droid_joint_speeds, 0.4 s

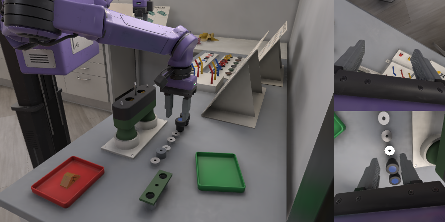R joints 114 52 56 99 -51 -88 -5, 519 -274 932, -1 0 -100, -95 32 1, 42. L joints 142 40 68 123 100 99 -138, 345 98 1114, 0 0 -100, 0 100 0, 94. Torso joints 747. Base. Camera 546 -909 1269, -8 89 -46, 99 10 2

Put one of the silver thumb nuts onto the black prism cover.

[-0.16, -0.01, 0.03, -0.03, -0.14, 0.11, -0.02, 0.55, 0.00, 0.00, 0.00, 0.01, 0.00, 0.00, 0.00, 0.00, 0.002, 0.000, 0.000, 0.000]
